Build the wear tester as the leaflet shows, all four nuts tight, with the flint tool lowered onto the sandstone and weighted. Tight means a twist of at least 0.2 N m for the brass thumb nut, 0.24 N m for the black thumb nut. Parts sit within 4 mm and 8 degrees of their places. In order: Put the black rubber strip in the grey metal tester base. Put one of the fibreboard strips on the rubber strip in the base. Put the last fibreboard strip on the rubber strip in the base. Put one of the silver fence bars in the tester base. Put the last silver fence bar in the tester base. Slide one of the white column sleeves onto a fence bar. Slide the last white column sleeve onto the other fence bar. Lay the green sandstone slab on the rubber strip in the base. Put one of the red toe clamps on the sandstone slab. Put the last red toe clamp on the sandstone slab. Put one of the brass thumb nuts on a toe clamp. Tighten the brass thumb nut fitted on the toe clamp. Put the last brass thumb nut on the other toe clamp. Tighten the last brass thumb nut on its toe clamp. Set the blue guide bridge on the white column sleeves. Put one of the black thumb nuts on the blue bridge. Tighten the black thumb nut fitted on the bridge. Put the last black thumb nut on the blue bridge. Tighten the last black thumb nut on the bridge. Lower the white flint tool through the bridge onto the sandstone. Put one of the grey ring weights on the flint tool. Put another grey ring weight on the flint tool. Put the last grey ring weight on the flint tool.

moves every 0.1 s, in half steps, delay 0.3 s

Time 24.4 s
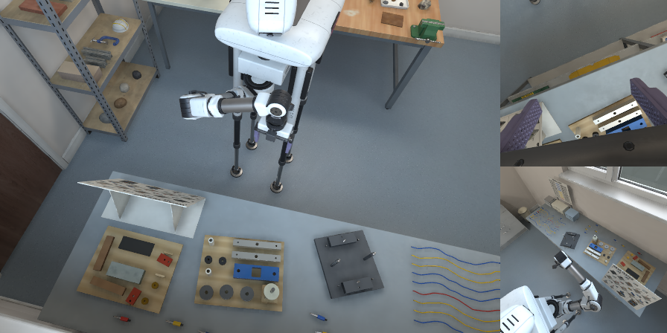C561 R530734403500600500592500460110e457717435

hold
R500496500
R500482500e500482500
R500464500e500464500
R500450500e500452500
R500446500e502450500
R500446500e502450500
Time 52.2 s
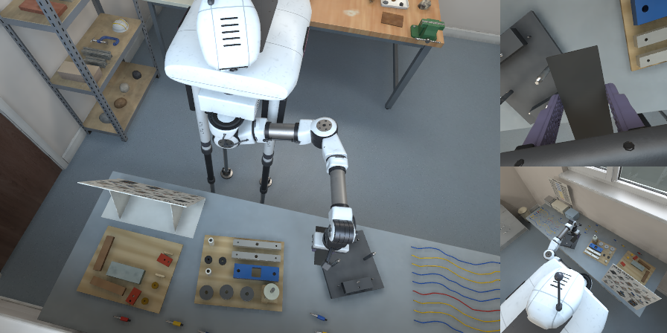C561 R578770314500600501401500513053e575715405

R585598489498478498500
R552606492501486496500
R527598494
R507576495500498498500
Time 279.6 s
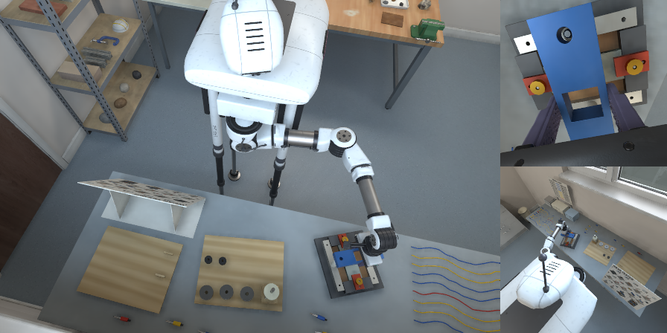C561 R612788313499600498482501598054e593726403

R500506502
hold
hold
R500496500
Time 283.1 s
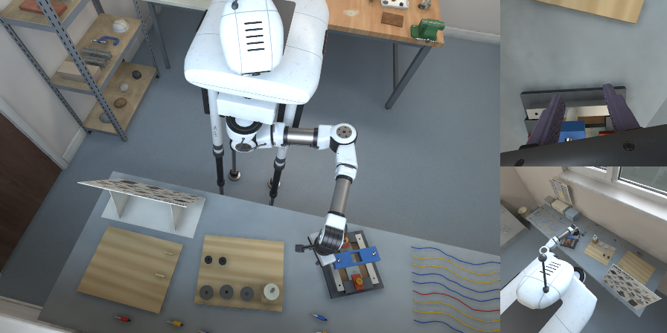C561 R567786314499600499465501594048e592720402

R368524502500486500500
R368524502500484500500
R368526500502484500500
R368524500500484502500
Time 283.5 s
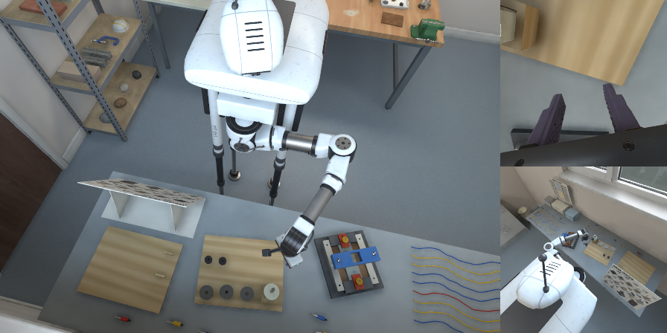C561 R540791314500600499456500590048e590721391

R368524500500486502500
R368524502500486500500
R378524502500486500500
R394520501500488502500
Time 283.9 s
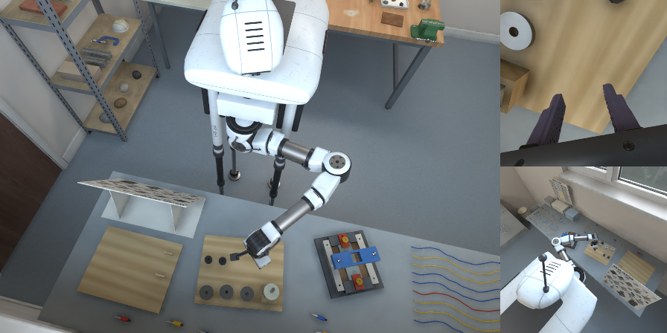C561 R512797314500600500446500584048e583721373

R419514501500490502500
R443510501500492500500
R467506501
R486502500
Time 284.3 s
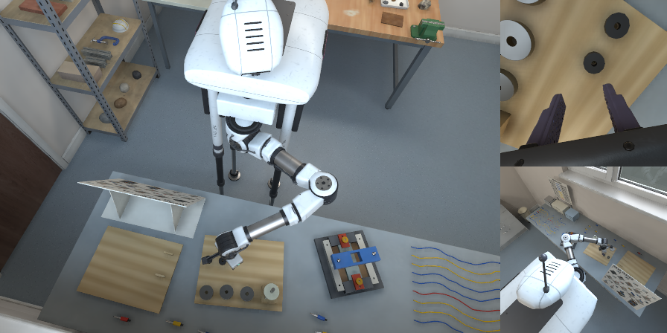C561 R488801315499600500438499579048e570723355

hold
hold
R502520502
R501540504
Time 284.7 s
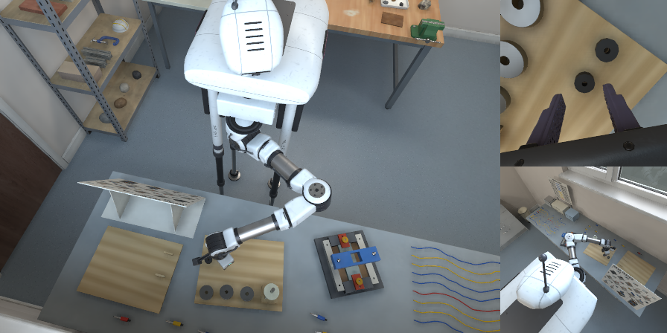C561 R482802315500600501436499577048e564724349

R501554504e503536496
R502556502500500502500
R502546502
R502532500
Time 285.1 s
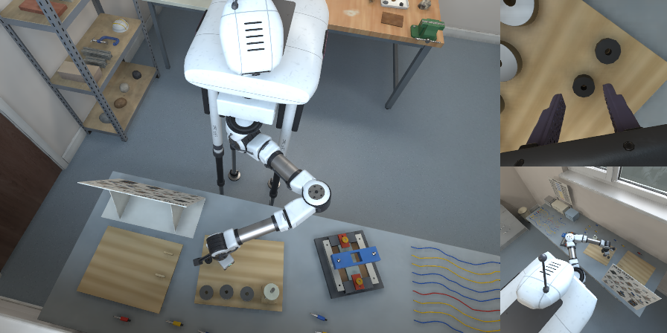C561 R482808315500600501436499577048e564726349

hold
R500506500
R500500500
R500500500500502500460
